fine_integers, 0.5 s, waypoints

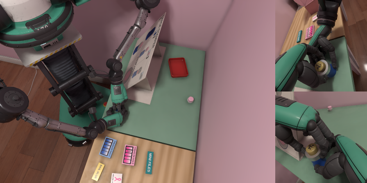R 372 104 20, -62 51 -60, 63 78 0, 31, tips 13 24 124, 24 70 126, 6 70 126, -10 43 56, -22 41 51. L 365 108 56, -1 -1 -100, -88 47 1, 35, tips 11 -21 124, 25 -70 125, 6 -72 125, -10 -40 58, -21 -40 53. Base. Camera 724 -54 939, -35 29 -89, 62 79 2
37159,10378,1987,-7481,-21155,-3790,3093,1344,2430,12355,2354,7018,12569,583,7027,12564,-979,4293,5607,-2177,4130,5105,36478,10797,5581,16133,-26729,58,3469,1051,-2146,12383,2478,-7040,12519,590,-7192,12515,-966,-4036,5834,-2128,-3980,5298,0,0,0

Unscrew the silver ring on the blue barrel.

37145,10342,1637,-7557,-21152,-3778,1597,1776,5189,11473,2146,5306,12047,561,5494,11936,-996,4277,5593,-2106,4047,5173,36658,10859,5582,26337,-16834,-30,2006,1993,-3991,11984,2261,-6121,12282,594,-6347,12305,-1064,-4268,5584,-2156,-4172,5089,0,-4,1
